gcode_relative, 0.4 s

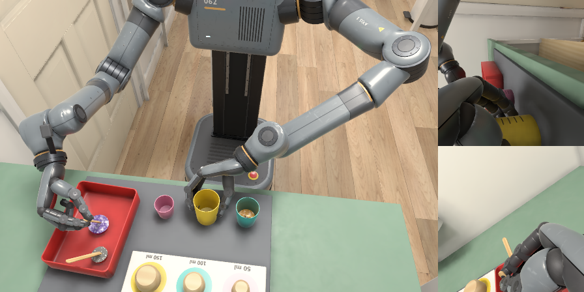R 729 -227 115, 27 88 -39, 90 -38 -22, 0, tips 17 39 123, 24 52 125, 6 51 124, -14 43 56. L 622 10 42, 76 -13 -63, 17 99 -1, 44, tips 16 -14 124, 26 -73 125, 6 -75 124, -15 -74 120. Camera 976 98 752, -60 -10 -79, -17 99 0

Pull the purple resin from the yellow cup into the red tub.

T1 G91 G1 X0.0 Y-0.2 Z-1.3
T1 M100 (thumb) -4.6 -26.5 12.1
T1 M100 (index) 1.0 17.3 7.2
T1 M100 (middle) 0.0 14.0 8.0
T2 G91 G1 X-0.8 Y0.1 Z-1.2 A0.0 B0.0 C0.0 S31.6
T2 M100 (thumb) -6.0 46.4 15.1
T2 M100 (index) 1.9 -26.9 8.0
T2 M100 (middle) 0.0 -14.2 3.1
T2 M100 (ring) 0.0 -5.9 1.2
